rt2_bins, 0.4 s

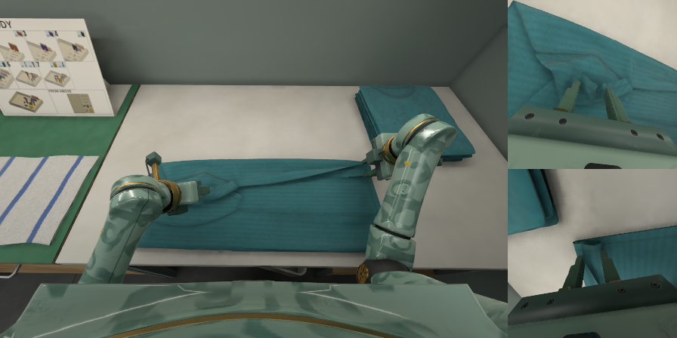R 457 -336 845, 27 0 -96, -96 1 -27, 30. L 381 157 848, 50 -23 -84, 0 -96 27, 45. Base. Head 0 58. Camera 137 0 1354, 53 0 -85, 0 -100 0

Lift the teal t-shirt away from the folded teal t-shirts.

0 137 128 134 128 144 128 184 140 128 144 128 128 128 150 128 128 128 128 128
